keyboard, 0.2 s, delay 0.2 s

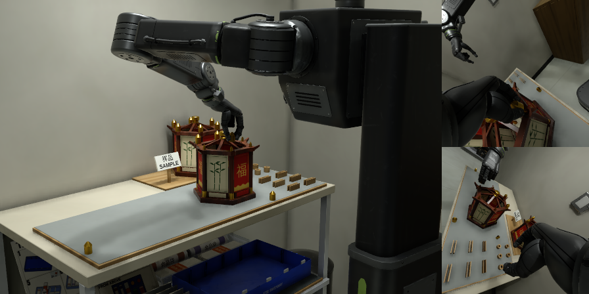R 244 223 1716, 0 100 0, -100 0 -9, 22, tips 12 16 104, 12 63 106, 5 36 62, -8 34 55, -18 33 50. L 29 292 1443, 0 100 0, -81 0 -58, 12, tips 12 -31 104, 17 -55 105, 3 -55 105, -8 -34 56, -18 -33 50. Base. Camera 507, 0 22 98, 100 0 0

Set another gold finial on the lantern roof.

R> x1 L> a1 f6 x12
